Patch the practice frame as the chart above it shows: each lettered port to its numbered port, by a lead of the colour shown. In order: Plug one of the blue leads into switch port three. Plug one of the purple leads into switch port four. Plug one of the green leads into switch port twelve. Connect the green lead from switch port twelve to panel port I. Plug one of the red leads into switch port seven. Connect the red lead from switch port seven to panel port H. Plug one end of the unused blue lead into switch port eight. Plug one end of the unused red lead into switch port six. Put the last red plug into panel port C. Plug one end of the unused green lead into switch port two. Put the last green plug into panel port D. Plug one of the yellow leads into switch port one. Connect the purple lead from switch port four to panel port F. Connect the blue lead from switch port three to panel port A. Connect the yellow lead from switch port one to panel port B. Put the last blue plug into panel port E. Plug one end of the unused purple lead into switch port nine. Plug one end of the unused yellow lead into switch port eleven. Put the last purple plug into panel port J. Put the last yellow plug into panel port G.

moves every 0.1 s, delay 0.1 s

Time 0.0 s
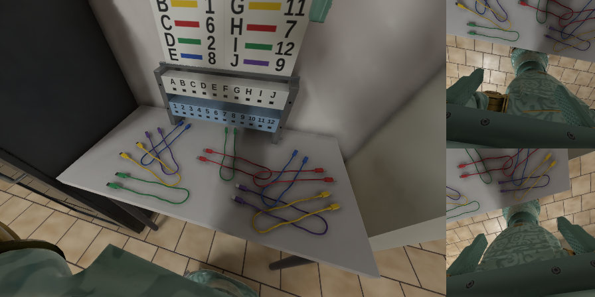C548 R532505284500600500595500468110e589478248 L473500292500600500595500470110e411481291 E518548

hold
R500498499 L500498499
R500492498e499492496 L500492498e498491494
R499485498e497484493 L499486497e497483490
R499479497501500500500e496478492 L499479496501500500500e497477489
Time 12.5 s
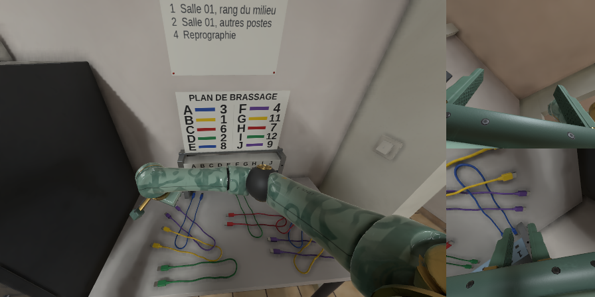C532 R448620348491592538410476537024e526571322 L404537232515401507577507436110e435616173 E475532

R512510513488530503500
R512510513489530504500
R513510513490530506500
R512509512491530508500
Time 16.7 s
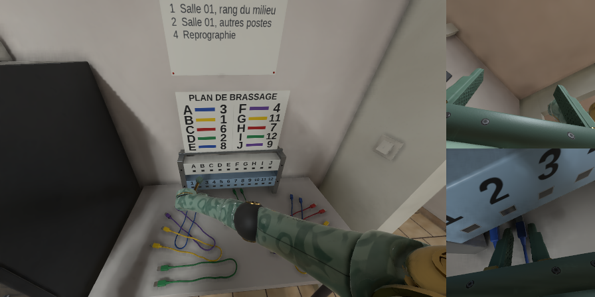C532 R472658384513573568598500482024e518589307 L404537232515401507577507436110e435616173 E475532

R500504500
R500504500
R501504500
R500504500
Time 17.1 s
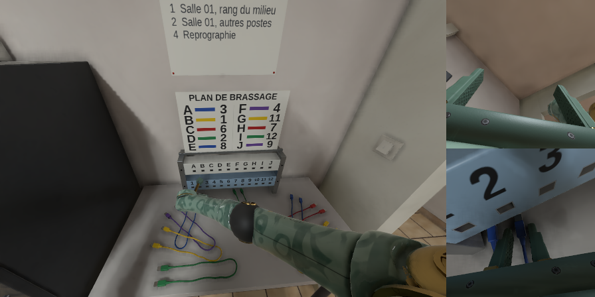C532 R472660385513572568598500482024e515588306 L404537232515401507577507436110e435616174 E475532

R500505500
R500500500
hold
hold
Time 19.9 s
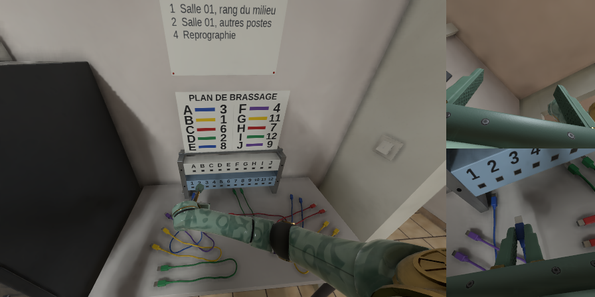C532 R477641353504571570600500494013e547608300 L404537232515401507577507436110e435616173 E475532

R516492513501496500500
R510496539500495500500
R504500551500495500500
R501503550501495500500
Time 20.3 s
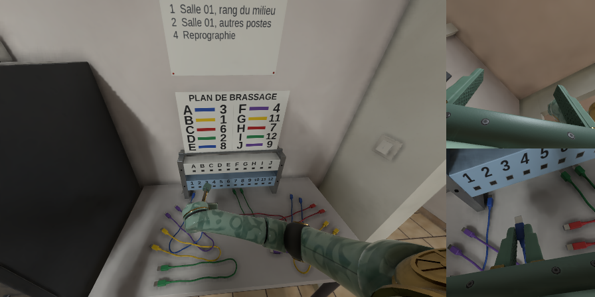C532 R482638358500571571600500500013e553605305 L404537232515401507577507436110e435616173 E475532

R500504539501496500500e500482518
R500504527
R500502515
R499500505
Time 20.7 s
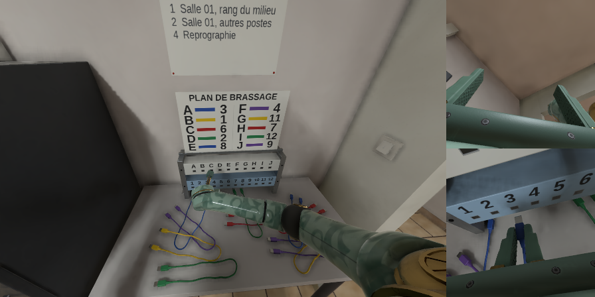C532 R482640376497570571600500505013e552597312 L404537232515401507577507436110e435616173 E475532

hold
R500500499
hold
R499500501500499500500
R498500503
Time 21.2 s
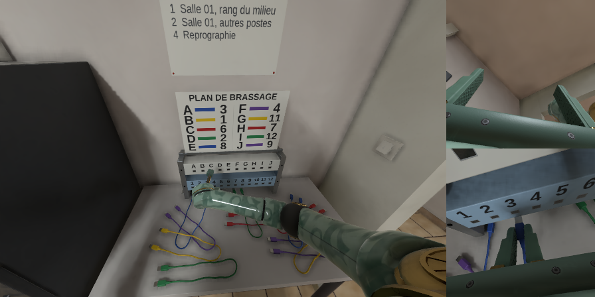C532 R482640377496570571600500505013e552597312 L404537232515401507577507436110e435616173 E475532

R498500505
R498500505
R499499505
R500499505
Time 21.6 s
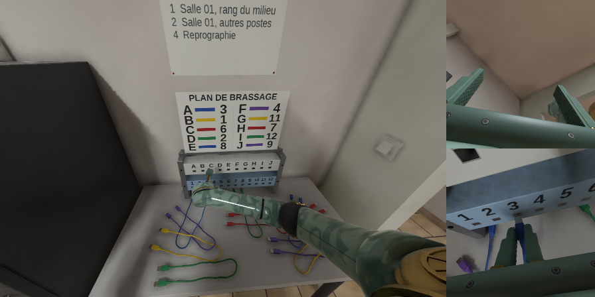C532 R481641379496570571600500506013e551596313 L404537232515401507577507436110e435616173 E475532

R500499504
R500499504
R500499505
R500499506
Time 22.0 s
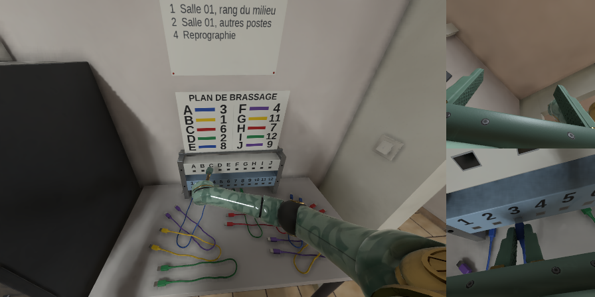C532 R481641380496570571600500506013e550596314 L404537232515401507577507436110e435616173 E475532

R500499506
R500499507
R500499509
R500499510
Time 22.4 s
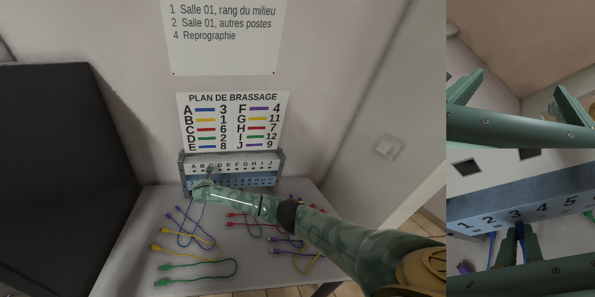C532 R481641382496571570600500506013e549595315 L404537232515401507577507436110e435616174 E475532

R500499509
R500500510
R500500512
R500500513
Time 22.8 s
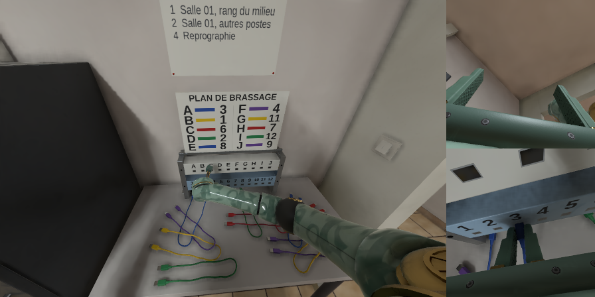C532 R481641383496571570600500506013e548594315 L404537232515401507577507436110e435616174 E475532

R500500514
hold
R500500514503500501500
hold
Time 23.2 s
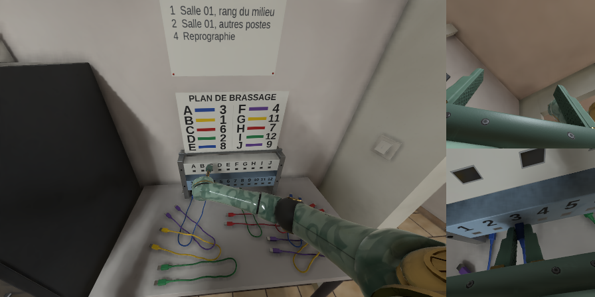C532 R481641384496572569600500506013e548594316 L404537232515401507577508436110e435616175 E475532

hold
R501500508
R501500501
R501500498
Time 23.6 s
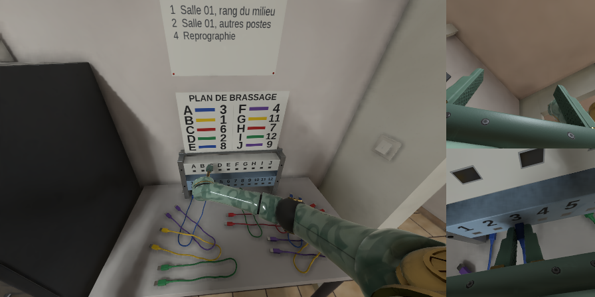C532 R481640383495572570600500506013e549594315 L404537232515401507577507436110e435616174 E475532

hold
hold
hold
R501499499500500500511
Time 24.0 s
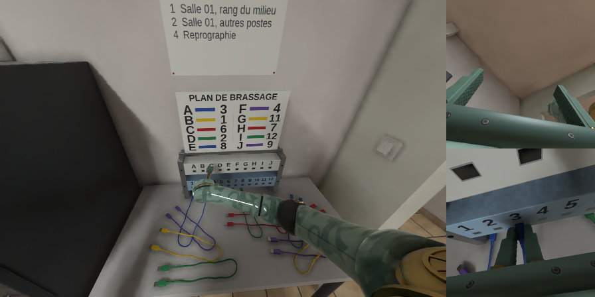C532 R481640382495570571600501506013e550595314 L404537232515401507577507436110e435616173 E475532

hold
hold
R500500499
hold
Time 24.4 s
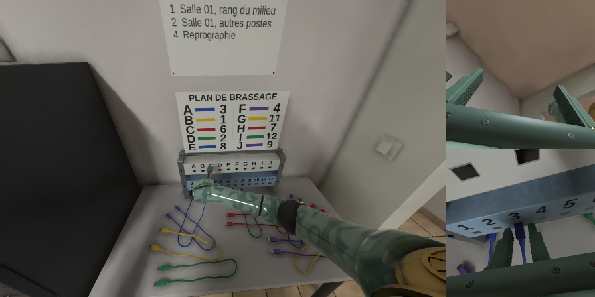C532 R481640382495570571600501506024e550595314 L404537232515401507577507436110e435616173 E475532

R499493494499498499500e505497503
R499483487498495499500
R490473481496488499500
R477468477493480498500
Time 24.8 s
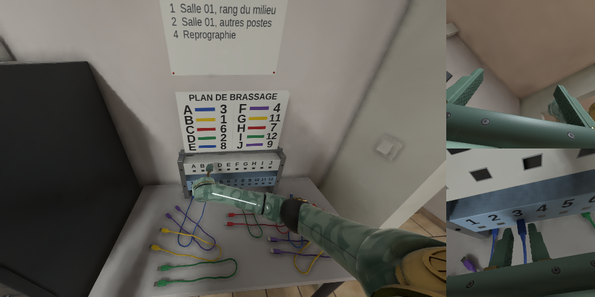C532 R479634377490572568599500515024e553594315 L404537232515401507577507436110e435616173 E475532

R462478479491475497500
R450497484490473496500
R448517488490473495500
R453532490491473495500
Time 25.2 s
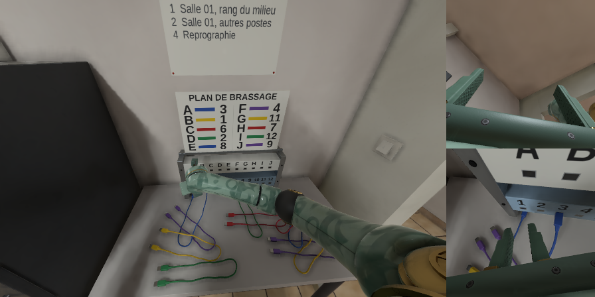C532 R463630371473581553589499546024e549590318 L404537232515401507577507436110e435616173 E475532

R461541491492473495500
R469544493493475494500
R480539495496481495500
R489529498498488498500
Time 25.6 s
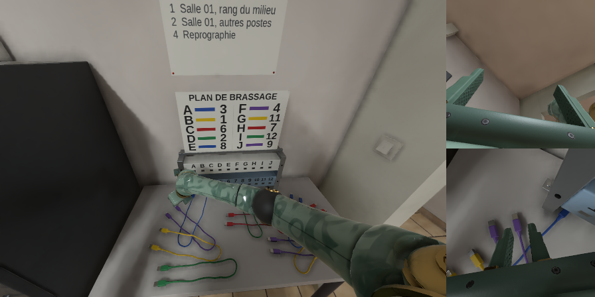C532 R447649367465589530564499577024e529587315 L404537232515401507577507436110e435616173 E475532

R496517499499494499500
hold
hold
R501500500
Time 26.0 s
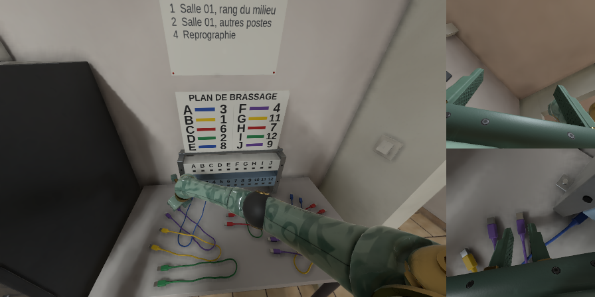C532 R446654367464589527560500580024e525586314 L404537232515401507577507436110e435616173 E475532

R500502500500502500500
R499504500499503500500
R499504500499503499500
R499504500500503499500
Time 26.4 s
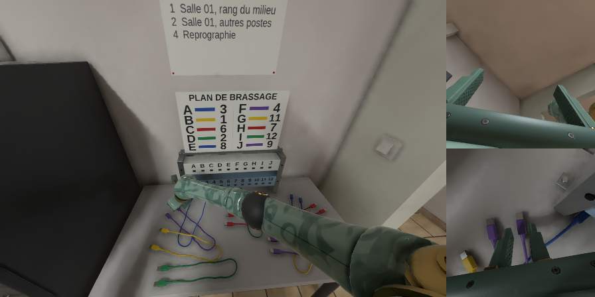C532 R446655367466590528563500578024e523586313 L404537232515401507577507436110e435616173 E475532

R499504500500503499500
R500505500
R499505501499501499500
R499505500
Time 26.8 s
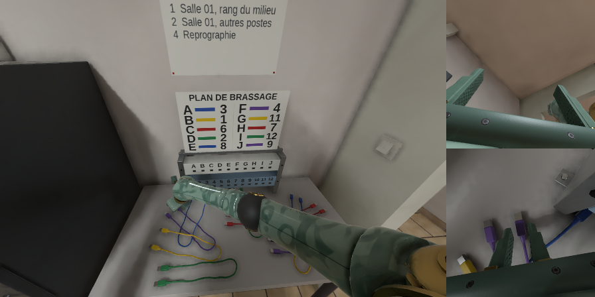C532 R446657367467590528565499576024e521586312 L404537232515401507577507436110e435616173 E475532

R499504500
R499504501
R499504501499500500500
R500504500
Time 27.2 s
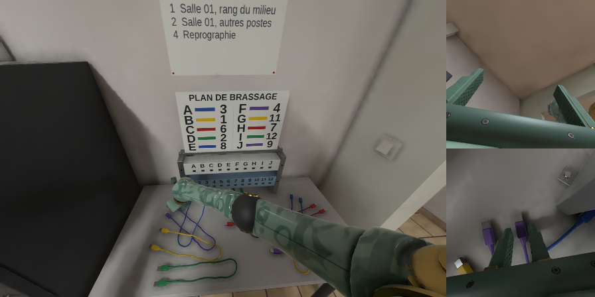C532 R445660368468591527565500576024e515584310 L404537232515401507577507436110e435616173 E475532

R500503500
R501501500
hold
R500500499500500499476
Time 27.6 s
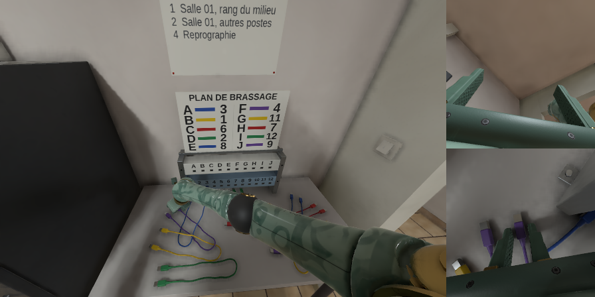C532 R445660368468591527565500576024e514584309 L404537232515401507577507436110e435616173 E475532

R500500500
hold
hold
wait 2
R501489500500502500500
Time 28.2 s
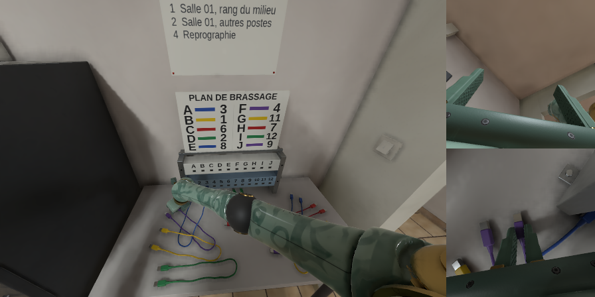C532 R445660368469591527565500576013e513583309 L404537232515401507577507436110e435616173 E475532

R502478500500504501500
R506465499501509501500e533502518
R511456499501514501500
R519454499501516501500
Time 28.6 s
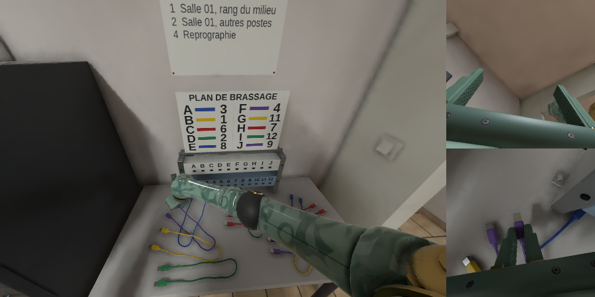C532 R447649368471590531572500569013e526584315 L404537232515401507577507436110e435616173 E475532

R528458499500517501500
R537465500500518501500
R543473500501518500500
R547484499501518500500
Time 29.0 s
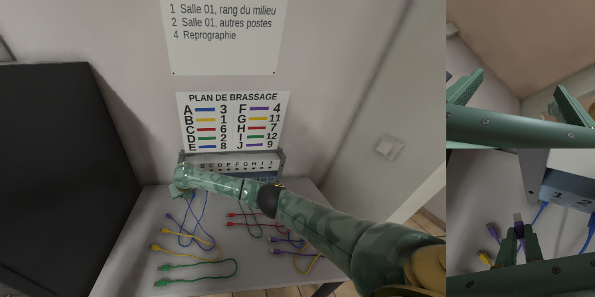C532 R457634367477590538585500552013e538585319 L404537232515401507577507436110e435616173 E475532

R550494499501519500500
R550506501501519500500e536506499
R548516504501518500500
R539522512501517500500
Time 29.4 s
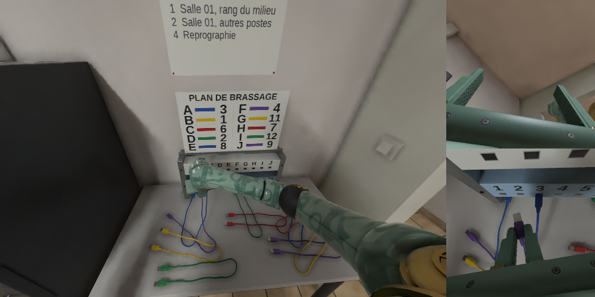C532 R480632367489588546597500524013e557588320 L404537232515401507577507436110e435616173 E475532

R528523520501515500500
R516518522500510500500
R506511519500505500500
R501504511
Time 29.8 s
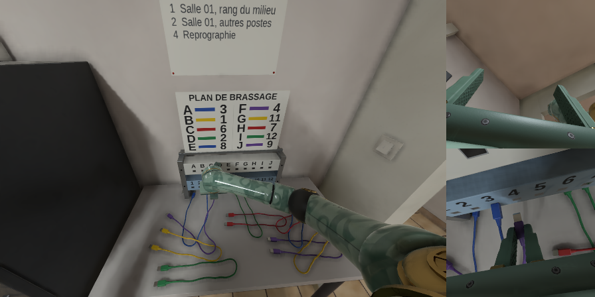C532 R491640375497588547600500506013e558589319 L404537232515401507577507436110e435616173 E475532

hold
hold
hold
hold
R500500501
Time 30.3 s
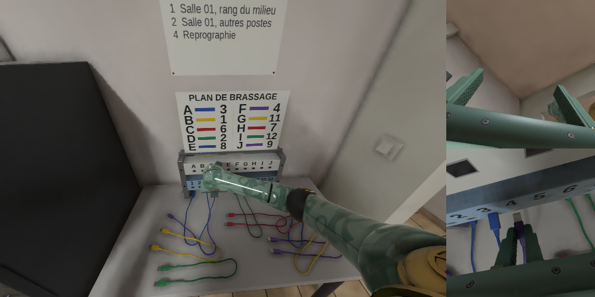C532 R490641377497588548600500505013e557589319 L404537232515401507577507436110e435616173 E475532

R500500502
R500499503
R500499504
R499499504
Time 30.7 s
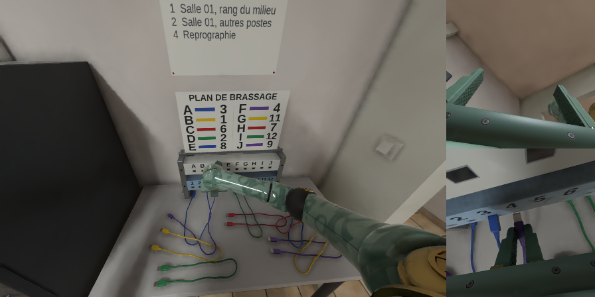C532 R491641378497588547600500505013e557589319 L404537232515401507577507436110e435616173 E475532

R499500504
R500500505
R500499505
R500499505
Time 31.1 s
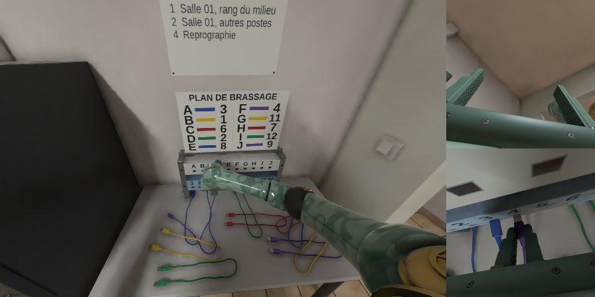C532 R490641380497588547600500505013e556588319 L404537232515401507577507436110e435616173 E475532

R500499507501500500500
R500499508
R500499508
R500499509
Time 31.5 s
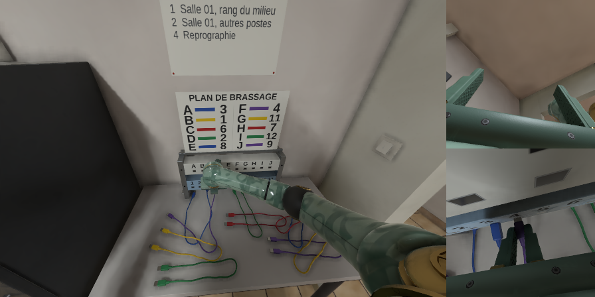C532 R490641381497588547600500505013e554588320 L404537232515401507577507436110e435616174 E475532

R500499511
R500499513
R500500514
R500500513
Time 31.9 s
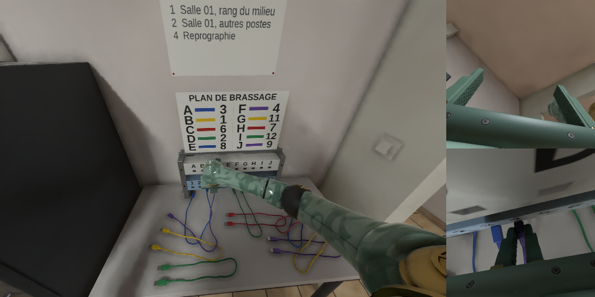C532 R490641383497589546600500506013e553587321 L404537232515401507577507436110e435616174 E475532

R500500512
hold
hold
R501500505
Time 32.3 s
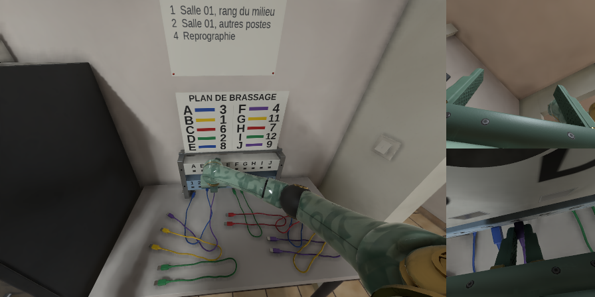C532 R490641383498589545600500506013e552587321 L404537232515401507577507436110e435616174 E475532

R501500498
R501500497
hold
hold
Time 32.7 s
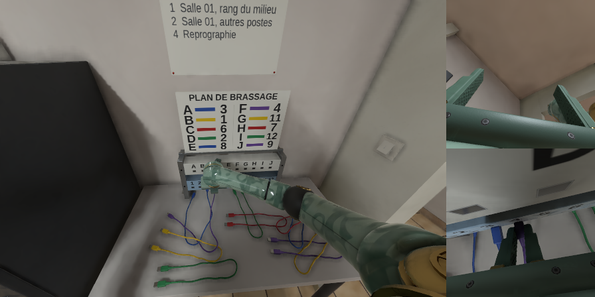C532 R490641382497588548600500506013e555588319 L404537232515401507577507436110e435616173 E475532

hold
R500499499500500500511
R501498498
R502490492
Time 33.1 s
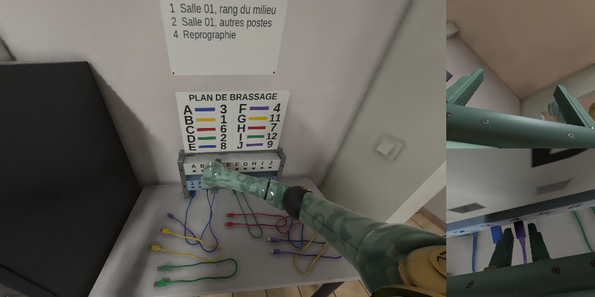C532 R490641382497588548600500506024e555588320 L404537232515401507577507436110e435616173 E475532

R507483485500499500500
R524482483500498500500e534496500
R542488485500498500500e548494497
R554500493500497500500
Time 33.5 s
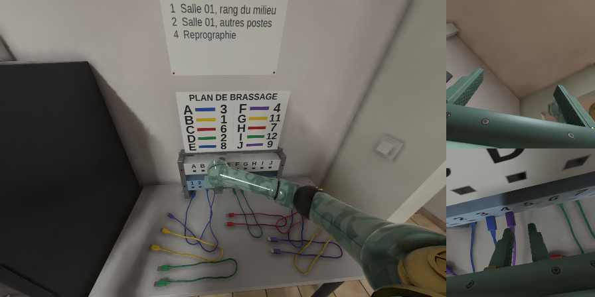C532 R499634376496587548600500508024e568587319 L404537232515401507577507436110e435616173 E475532

R558511500501497500497
R558518505501497499500
R554522507500497500500
R539530513500497500500
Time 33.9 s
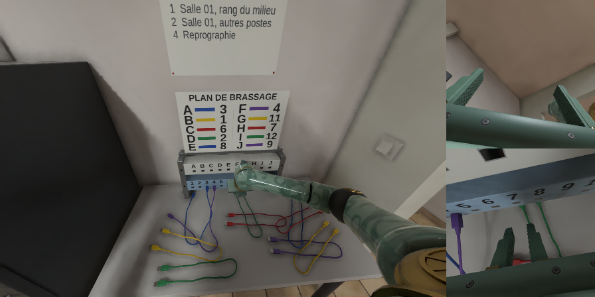C532 R523641377494587549599500513021e588584313 L404537232515401507577507436110e435616173 E475532

R522536520501497500500
R507530522
R501518520501499500500
R499507511
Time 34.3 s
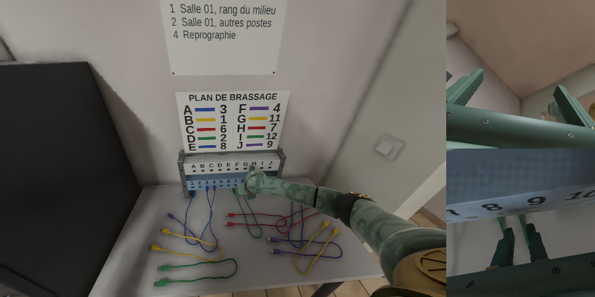C532 R529653384492587549599500515021e588586311 L404537232515401507577507436110e435616173 E475532

hold
R499499500500500500500
hold
hold
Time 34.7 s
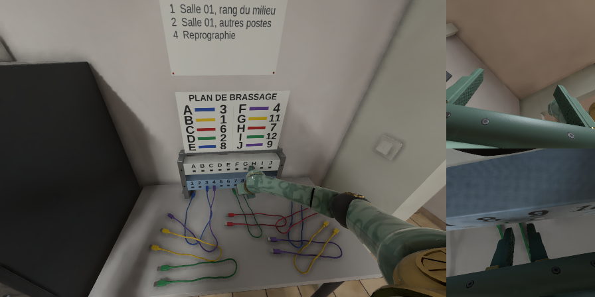C532 R529654386492587549599500516021e585587312 L404537232515401507577507436110e435616173 E475532

R500501500501500500500
R500503501503500501500
R499504502504500501500
R499503503504500500500
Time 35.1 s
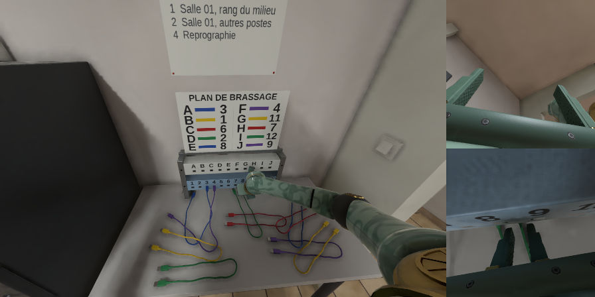C532 R529655387491585552599500516021e585588312 L404537232515401507577507436110e435616173 E475532

R500503502504500500500
R500504501504500501500
R500504502504500501500
R500503502503500501500
